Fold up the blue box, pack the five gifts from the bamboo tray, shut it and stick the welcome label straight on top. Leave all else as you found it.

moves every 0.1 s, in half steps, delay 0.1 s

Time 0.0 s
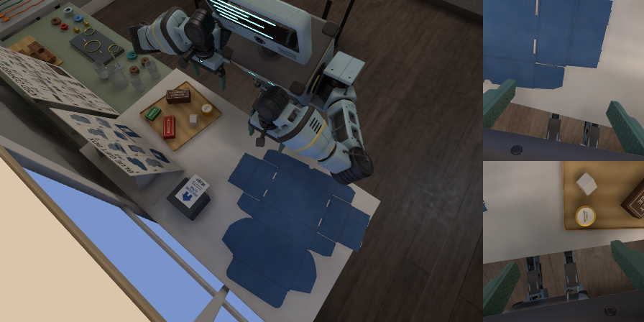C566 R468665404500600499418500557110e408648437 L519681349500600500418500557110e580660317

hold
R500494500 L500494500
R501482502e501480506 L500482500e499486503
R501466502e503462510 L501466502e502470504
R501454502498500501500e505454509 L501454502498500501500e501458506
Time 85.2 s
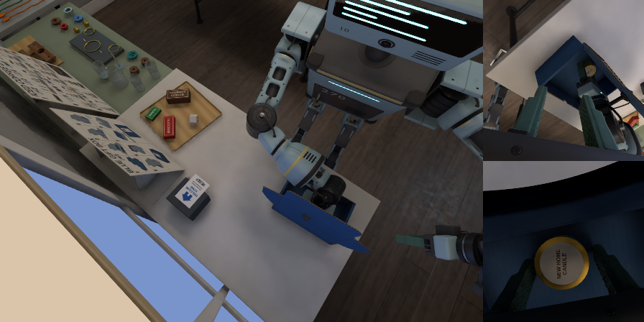C566 R560720289486596478416500554068e513658356 L609666267464590523407465493040e690643293

R507434512
R509426513e491456500
R509424513e496454497
R488440529504500498500e473468512
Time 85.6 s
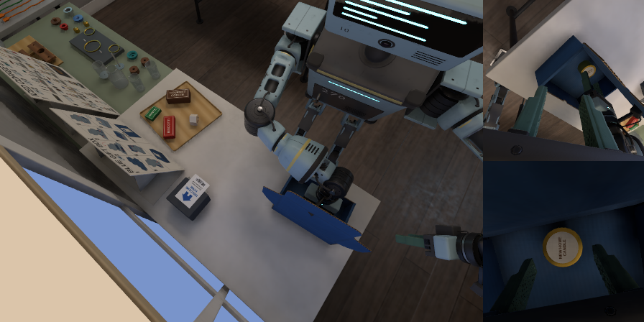C566 R561706292486596478416500554068e511650356 L609666267464590523407465493040e690643293

R449470554511498494500e438486533
R424490570514496493500e416500551
R417496575513494491500e413504562
R417496578516494492500e415504570
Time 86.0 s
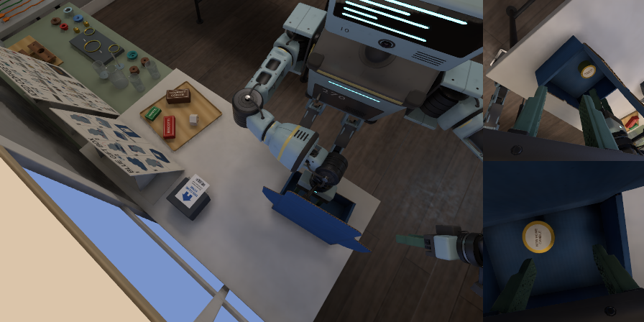C566 R550700304490598484414500552068e495648366 L609666267464590523407465493040e690643293

R418498580516494492500e423504572
R419498579516496492500e429504576
R418498577514496493500e435502579
R417500578512494493500e439502586
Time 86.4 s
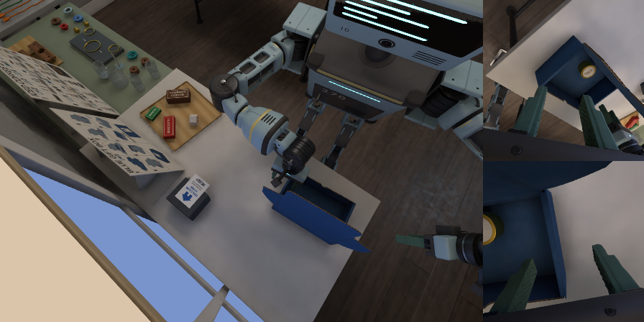C566 R530698323498600495412500548068e479649383 L609666267464590523407465493040e690643293

R415500579511492494500e445502592
R411500581507490496500e449502601
R410504583504488498500e456500609
R409506584502486499500e462500617
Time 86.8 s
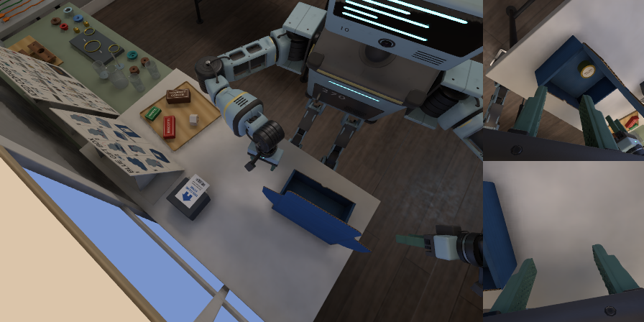C566 R513699338500600500409501542068e468649406 L609666267464590523407465493040e690643293

R409504584500486500500e474498618
R407504585501486502500e482498620
R409506584503486501500e493496615
R407506585502486499500
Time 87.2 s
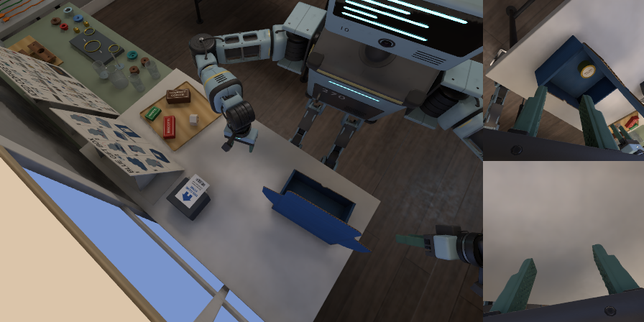C566 R489700359500600500405500531068e464649432 L609666267464590523407465493040e690643293

R406504583500486500500
R409506584500486500500
R408504582500488500500
R408506582502488499500
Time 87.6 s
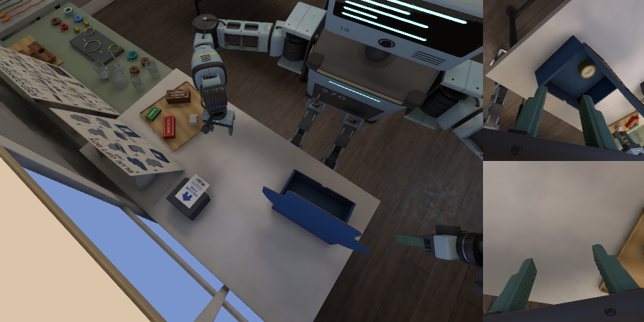C566 R468701378501600499402501521068e467648456 L609666267464590523407465493040e690643293

R407506585503486501500
R409506584501486502500
R408504582500486500500
R428504565500488500500
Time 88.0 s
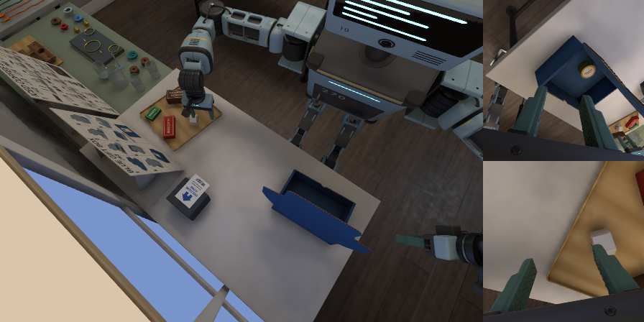C566 R448702396501600500401501510068e473646470 L609666267464590523407465493040e690643293

R467502528
R493500504
hold
R500500500
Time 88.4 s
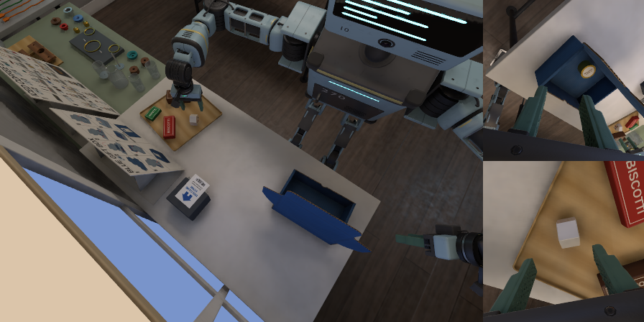C566 R443703400500600500400500508068e474645472 L609666267464590523407465493040e690643293

R497518499500502500482
R494550497500504500500
R490568494500504500500
R490566494500504500500
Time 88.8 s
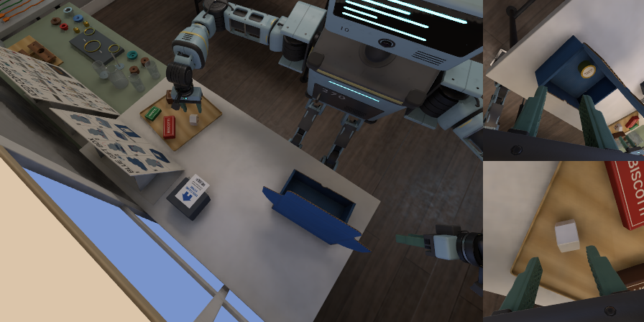C566 R442710400500600500400500510050e473646470 L609666267464590523407465493040e690643293

R494558497
R497550499
R500536500
hold
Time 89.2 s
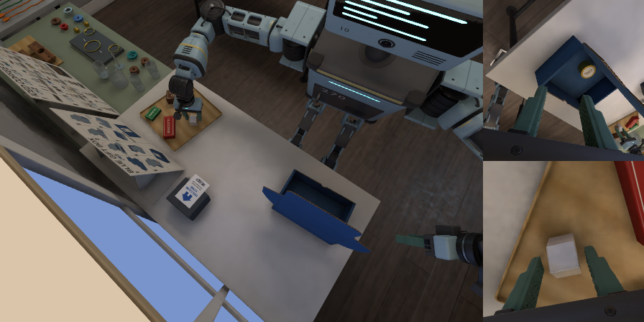C566 R441723399500600500401500511050e472648467 L609666267464590523407465494040e690643293

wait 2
R500500500
hold
R500498500
hold
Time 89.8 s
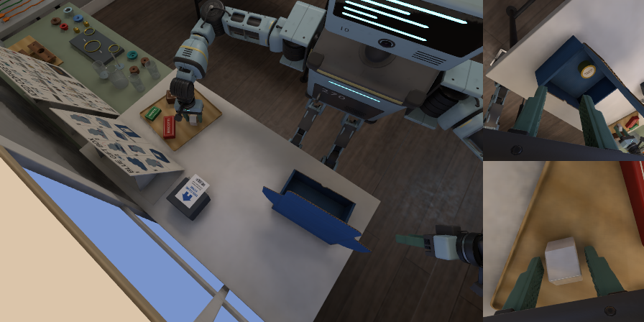C566 R441723399500600500401500511050e472648467 L609666267464590523407465494040e690643293

hold
hold
R500500500500502500496
hold
R500500500500500500496
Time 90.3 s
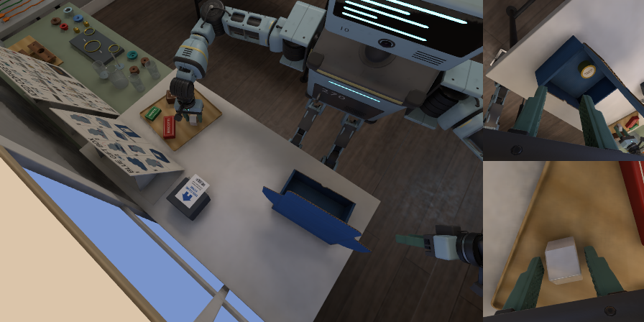C566 R441723399500600500401500512046e472648467 L609666267464590523407465493040e690643293

hold
R500500500500500500496
hold
R500500500500500500496
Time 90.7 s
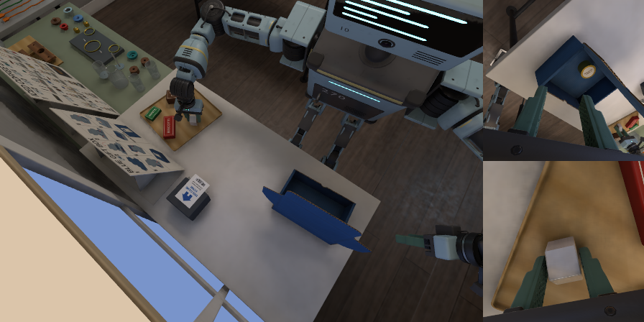C566 R441723399500600500401500512038e472648467 L609666267464590523407465493040e690643293

hold
R500500500500500500496
hold
R500500500500500500496
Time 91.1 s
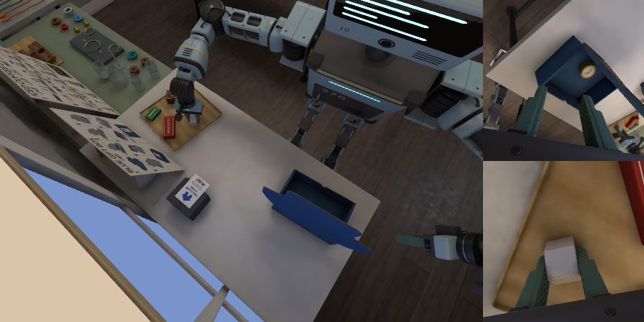C566 R441723399500600500401500512032e472648467 L609666267464590523407465493040e690643293

hold
R500476500
R503434496
R523418483500502500500
R554434460500506500500
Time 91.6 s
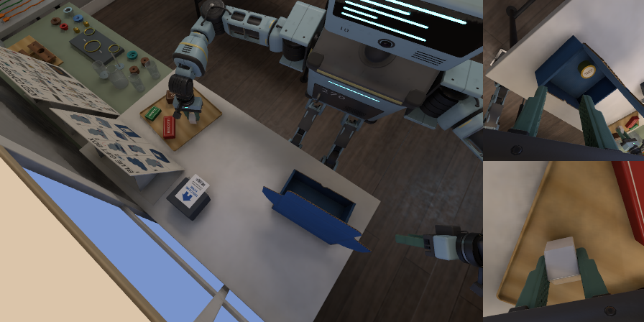C566 R442713398500600500401500512032e472647469 L609666267464590523407465494040e690643293

R578462441500510500500
R590480430500512500500
R595488427502514499500e477506444 Le502500499
R596490429502514499500e475502436
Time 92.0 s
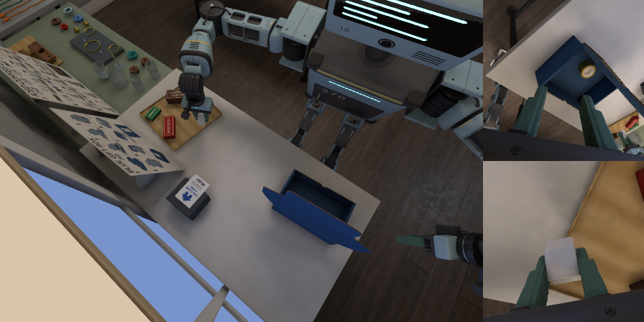C566 R460706385500600500402500520032e469648460 L609666267464590523407465493040e690643293

R595490427500512500500
R594492430500512500500
R595492427500512500500
R597490426500514500500
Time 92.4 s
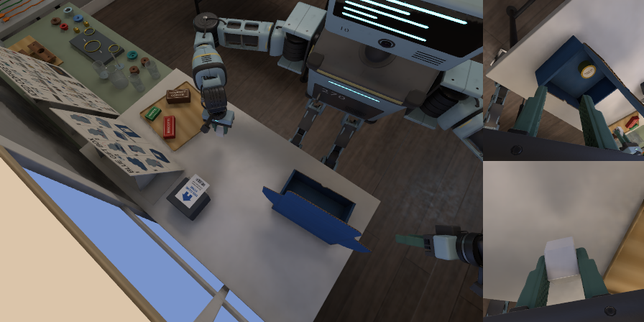C566 R484703367499600501405499530032e464649442 L609666267464590523407465494040e690643293

R595490427499514498500e495500396
R595490427497512499500e505496389
R595490427498512501500e512500385
R595490427500514500500e522504382
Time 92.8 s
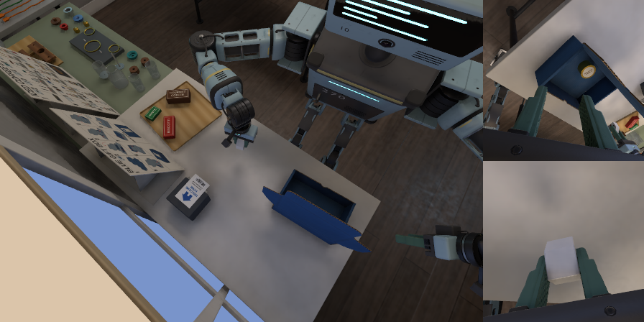C566 R505701351500600500408500540032e465649417 L609666267464590523407465494040e690643293

R595492427500514500500e530500385
R593492428498514501500e539496389
R592494434498510501500e547498396
R591494436499506498500e552500405
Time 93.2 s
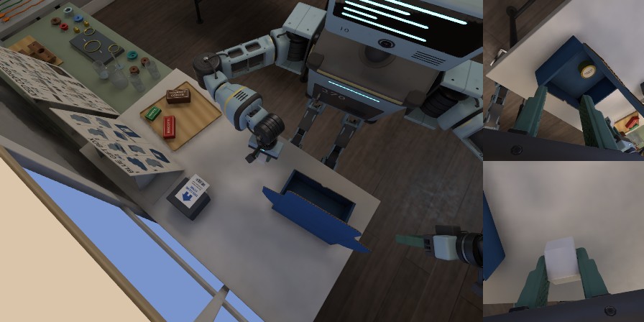C566 R524699337499600501412499548032e474649392 L609666267464590523407465494040e690643293

R588498440499504498500e555500415
R587500443e561500418
R587500443498502501500e567500422
R587502443498504501500e571500429
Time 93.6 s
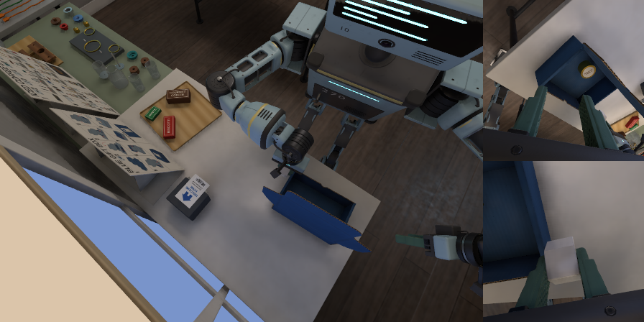C566 R543699324500600501414500550032e487649373 L609666267464591523407465494040e690643293

R589502442497504499500e577500432
R589504442499504498500e582500437
R579520447
R564546458498502501500
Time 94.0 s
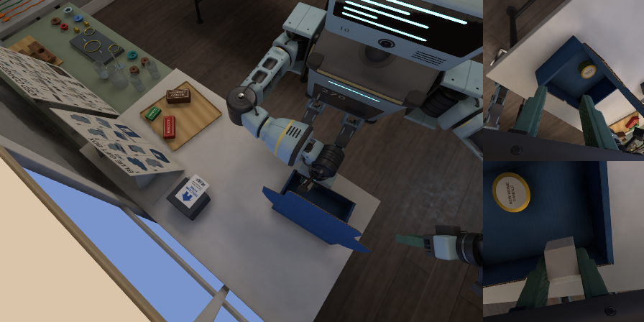C566 R563700312500600501415500553032e505650360 L609666267464590523407465494040e689643293

R542572473
R519586488
R504580498499500498500
R498564501e501532506
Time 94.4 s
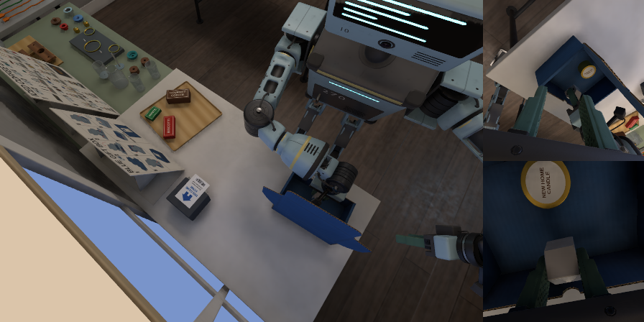C566 R571716307500600500416500554032e512659357 L609666267464590523407465494040e689643293

R498540501e500516504
Re499506503
hold
hold
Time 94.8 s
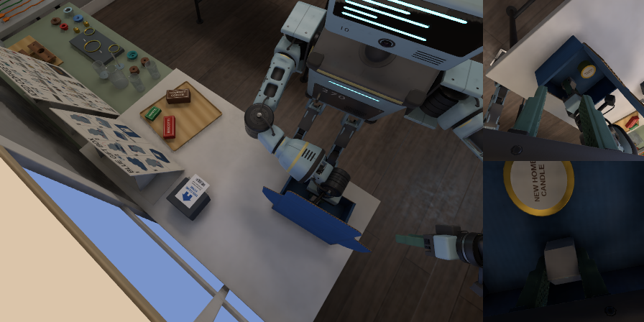C566 R571723307500600500416500554032e512661357 L609666267464590523407465494040e690643293

R501504502501500502540
R499504503501500502540
R498502501500500500534
hold
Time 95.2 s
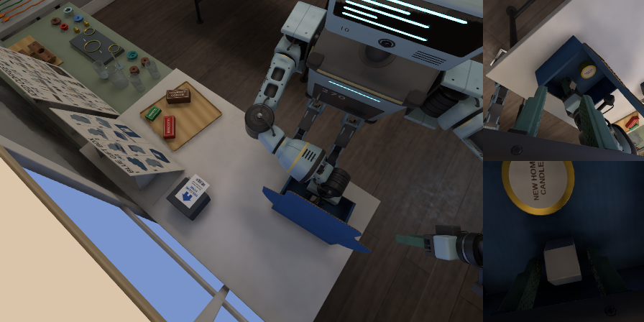C566 R571723307500600500416500554070e512662357 L609666267464590523407465493040e690643293

hold
hold
R500488500
R500470500
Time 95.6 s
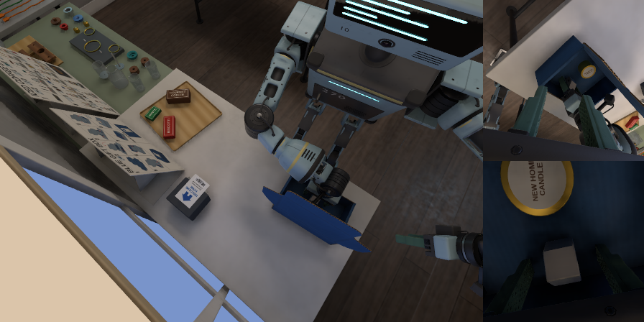C566 R571722307500600500416500554075e512661357 L609666267464590523407465493040e690643293

R499448498
R499432498
R499422498e497454495
R500420500e496454497
